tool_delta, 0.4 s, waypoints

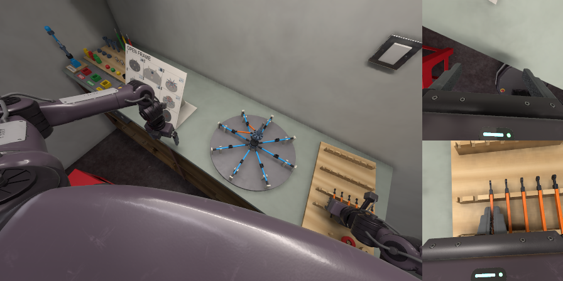R 498 685 111, 27 83 49, 88 0 -48, 4. L -220 654 389, 0 100 0, 96 0 -26, 110. Base. Camera 1482, 0 86 51, 100 0 0

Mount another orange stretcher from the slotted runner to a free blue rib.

R518487476501500499496 L500500500500500500500 B500500500
